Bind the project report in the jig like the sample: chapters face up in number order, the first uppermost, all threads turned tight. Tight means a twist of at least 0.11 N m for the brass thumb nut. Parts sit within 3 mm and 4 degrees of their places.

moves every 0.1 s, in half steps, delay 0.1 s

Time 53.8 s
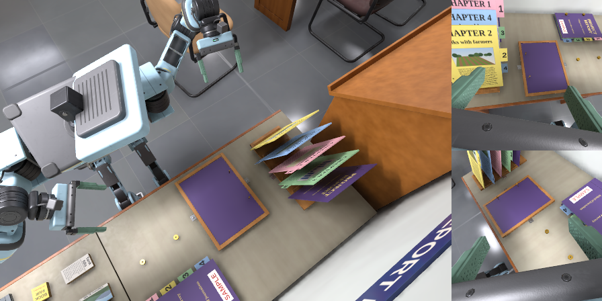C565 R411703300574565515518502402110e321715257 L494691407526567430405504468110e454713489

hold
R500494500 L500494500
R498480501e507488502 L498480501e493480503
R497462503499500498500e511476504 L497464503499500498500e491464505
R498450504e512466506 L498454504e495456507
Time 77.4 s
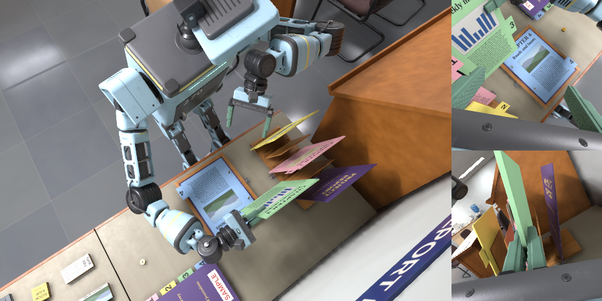C565 R527734306581501558554538424005e421748320 L512704363485580442407509536110e581681438

R442524488522504521500
R454530504526504525500
R459530510526504525500
R459532513526506525500
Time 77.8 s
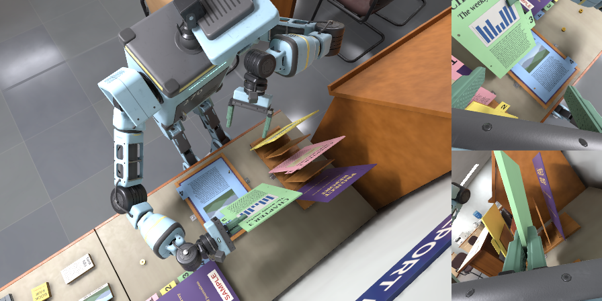C565 R513738302582505557545554429005e409747320 L512704363485580442407509536110e581681438

R459532513526506525500
R459534510527504524500
R459536510527504527500
R459538510527504527500
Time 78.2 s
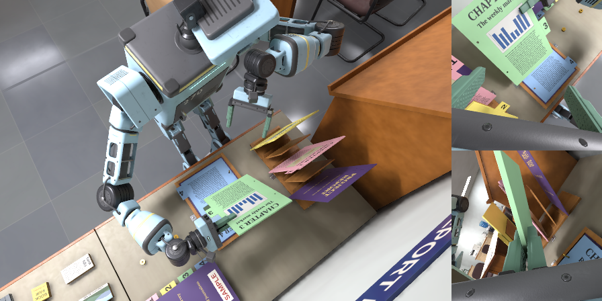C565 R504746304583510555530575441005e397746322 L512704363485580442407509536110e581681438

R460540512526504525500
R460544512526504525500
R458544511526506525500
R458548511526506525500
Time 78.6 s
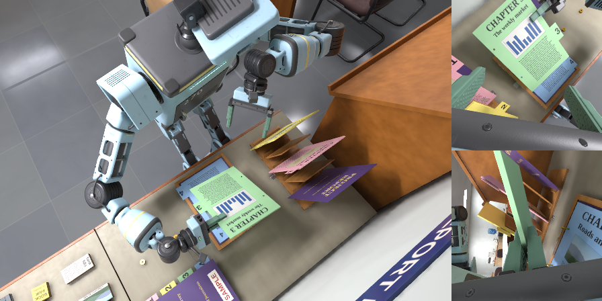C565 R495755307582517554511589456005e388743323 L512704363485580442407509536110e581681438

R458552511527504527500
R460554512527504527500
R462552510525504524500
R469542510521504519500
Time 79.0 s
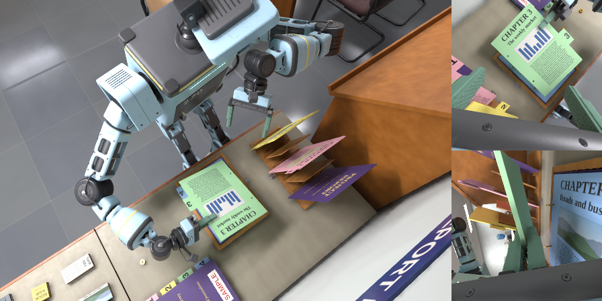C565 R485766309580523555490596474005e381740325 L512704363485580442407509536110e581681438

R479528506513502513500
R488514502508500507500
R496502501504500502500
hold
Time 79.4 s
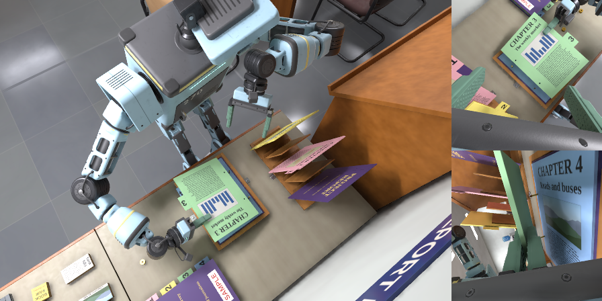C565 R480773311578526556479597484005e378739326 L512704363485580442407509536110e581681438

hold
R507500505
R515502509
R520506512
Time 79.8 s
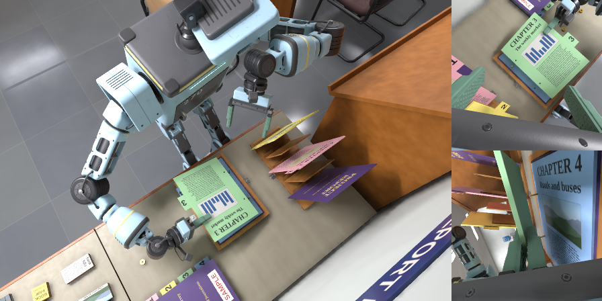C565 R481773311579526556479597484005e378739326 L512704363485580442407509536110e581681438

R521506514
R517508512
R511508507
R505510503
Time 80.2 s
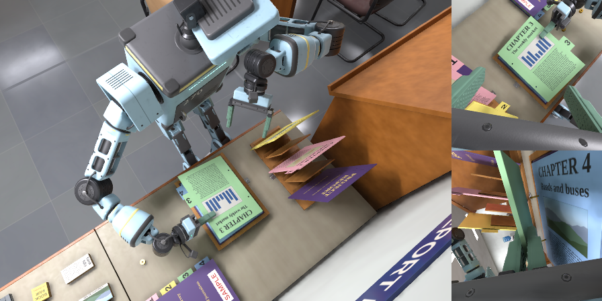C565 R485774314579526556479597484005e381741326 L512704363485580442407509536110e581681438

R501510502
R500510500
R500508497
R500508500
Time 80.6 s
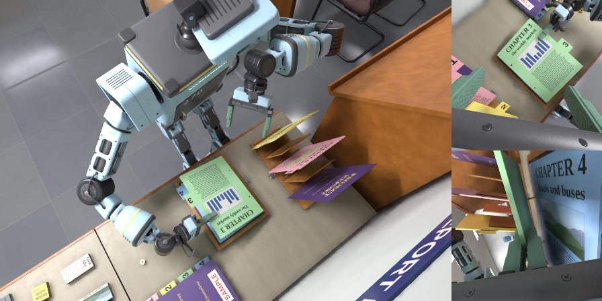C565 R486777314579526556479597485005e382743327 L512704363485580442407509536110e581680438

R498508504
R500512503
R502514499
R502510499
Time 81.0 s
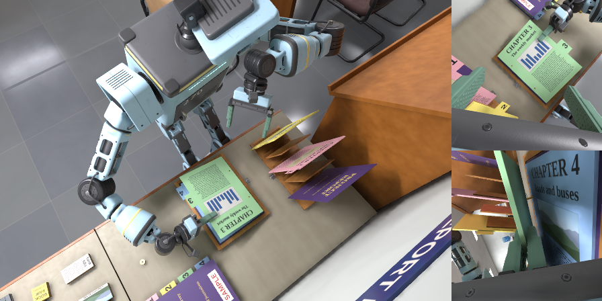C565 R486779314579526556479597484005e382744327 L512704363485580442407509536110e581681438

hold
hold
R500506500
R500512500500502500523
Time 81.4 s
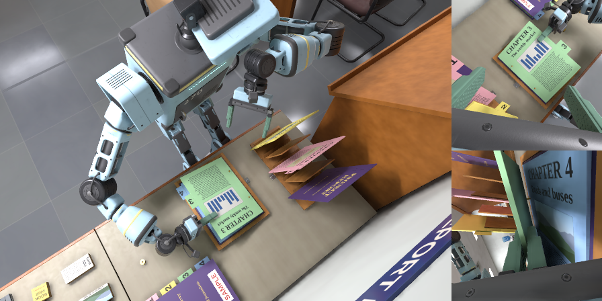C565 R486780314578526556479597484005e383745327 L512704363485580442407509536110e581681438

R500510500
R500504500500500500500
hold
R500500500498500501513
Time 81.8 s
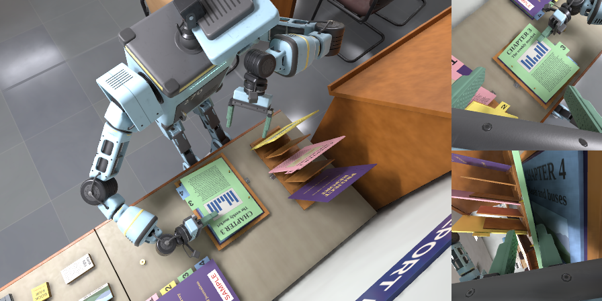C565 R486782314579526556479597485028e383745327 L512704363485580442407509536110e581681438

R499500498493500508500
R497502497490500516520
R495502497483502524500
R493502495480502529521
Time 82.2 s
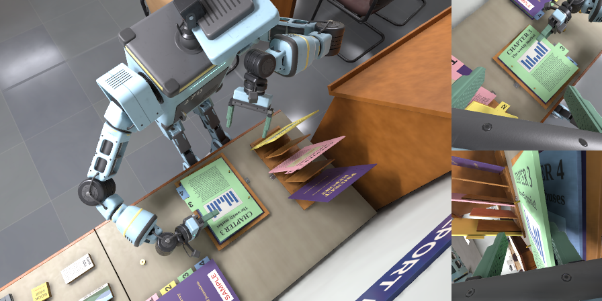C565 R486783314576536554471593479061e382743326 L512704363485580442407509536110e581681438

R491502495481500528500
R488502492483500524503
R481500487489500514500
R472498479
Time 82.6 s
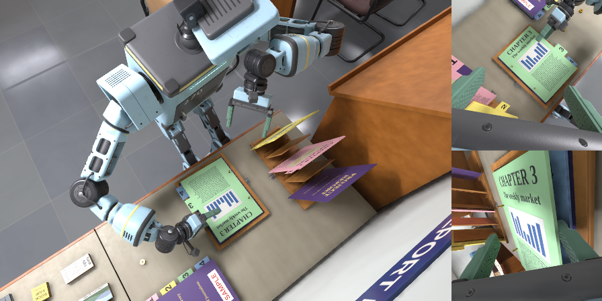C565 R483783312568556548454583467078e380735322 L512704363485580442407509536110e581681438

R459500472
R452492469500500500494
R459468472
R471442483499500498488
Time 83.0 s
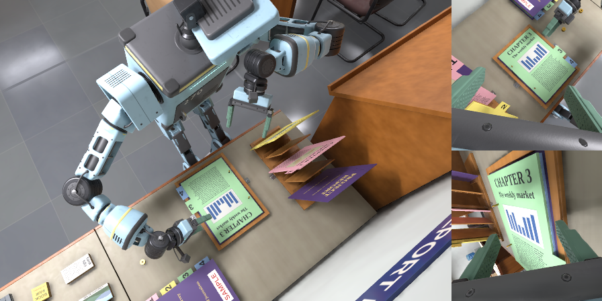C565 R474782306567557547453582467072e376731322 L512704363485580442407509536110e581681438

R497428505494496489500
R522432531489492480497
R541452547484490474500
R547470555483490470496
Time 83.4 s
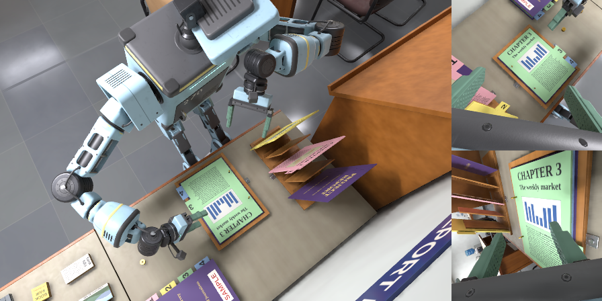C565 R476767309571553546463584460062e371723322 L512704363485580442407509536110e581681438

R551478559482490468500
R551478559482490468497
R551478559482488468500
R549478558482488468496
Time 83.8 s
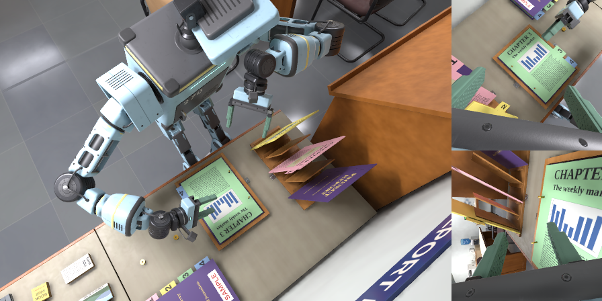C565 R486762322579542545487583447055e371727324 L512704363485580442407509536110e581681438

R551478559483490470500
R551478559483490470497
R549478561482488468500
R548478559482488468496
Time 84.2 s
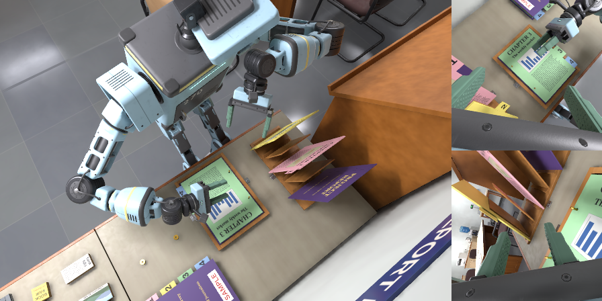C565 R497757335583529548510576436048e376736326 L512704363485580442407509536110e581681438

R548478559484490467500
R548478559484490467497
R548478562482488468500
R546478560480490470497
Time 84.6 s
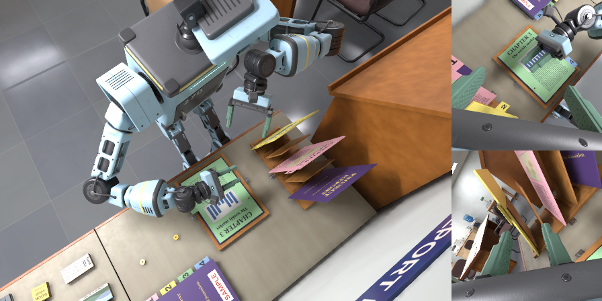C565 R508752348584514552533561428041e384748329 L512704363485580442407509536110e581681438

R546478560483490470500
R544480557484490471500
R535484543487492477500
R524488530490494485500
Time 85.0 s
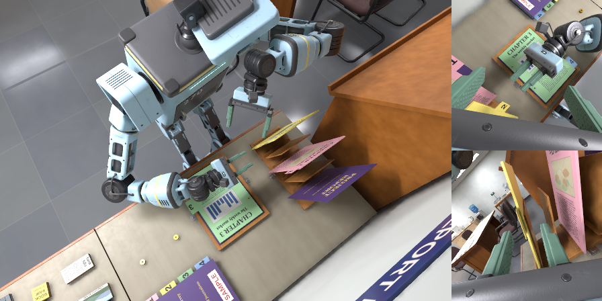C565 R517747361582503557551542425038e395758334 L512704363485580442407509536110e581680438

R513494516495496491500
R502500506500500497497
R498502501500500500497
R499500498
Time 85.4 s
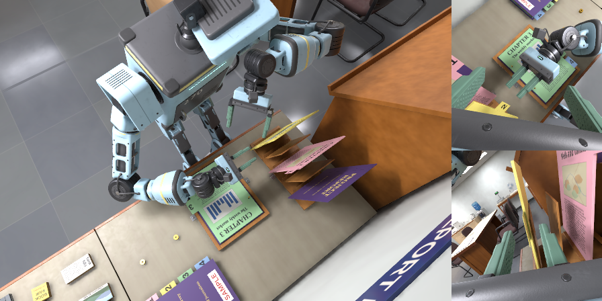C565 R520746364581500558554537425035e400761336 L512704363485580442407509536110e581680438

hold
hold
hold
R518498516501500502500
R539498533
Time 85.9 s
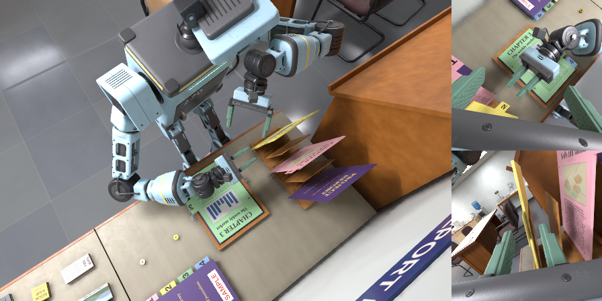C565 R520746364581500559554537425035e400761336 L512704363485580442407509536110e581681438

R554498541
R558498543
R557498541e562514509
R553500540
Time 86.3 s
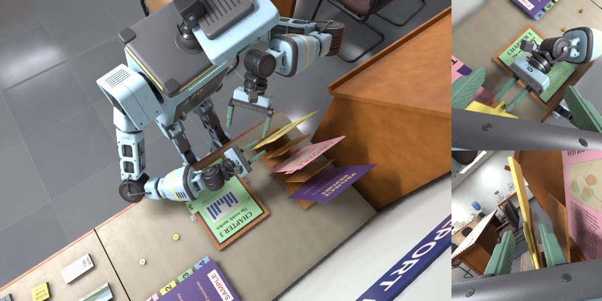C565 R530746372581500559554537425035e410763335 L512704363485580442407509536110e581681438

R544500532
R532500523
R519500513
hold
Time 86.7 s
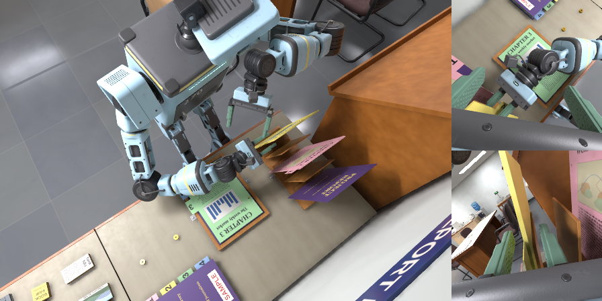C565 R540746379581500559554537425035e421765338 L512704363485580442407509536110e581680438

hold
R499500498501500502465
hold
hold
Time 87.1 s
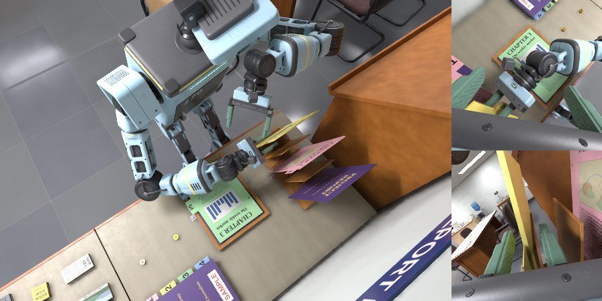C565 R540746380581500559554538425033e422765338 L512704363485580442407509536110e581681438

hold
hold
hold
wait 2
R488482492
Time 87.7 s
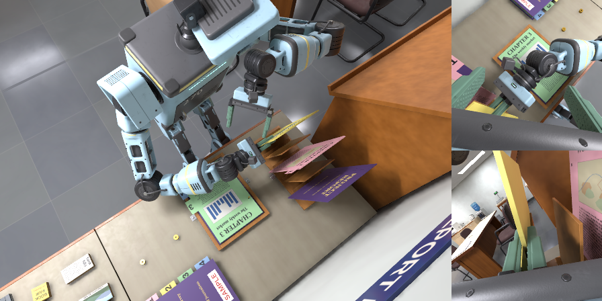C565 R541746380581501559554538425005e422765338 L512704363485580442407509536110e581681438

R472462479
R450454458500500497500
R430458446
R420468439
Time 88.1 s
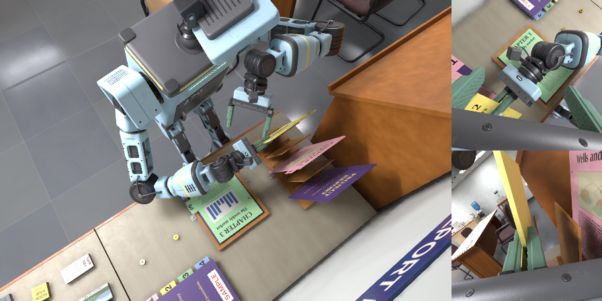C565 R535740375581501559554538425005e417762333 L512704363485580442407509536110e581681438

R414476436
R414486436
R413490437
R413492437
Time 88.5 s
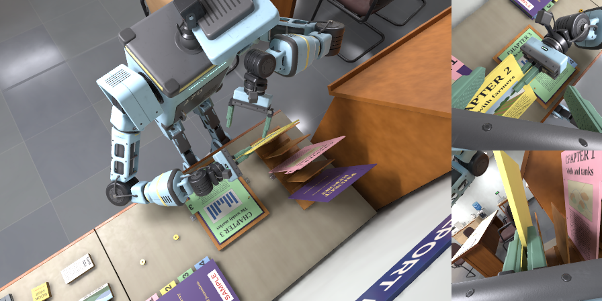C565 R517735361581501559554538425005e398756330 L512704363485580442407509536110e581681438

R414492436
R413494434
R419498435504502502500
R441512443514502511500
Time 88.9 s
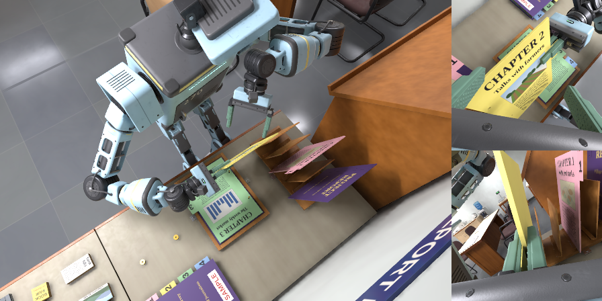C565 R498733347581501559554538425005e380750333 L512704363485580442407509536110e581681438

R467524452522504521500
R483532460526506525500
R488532463527506527500
R491532466529506526500
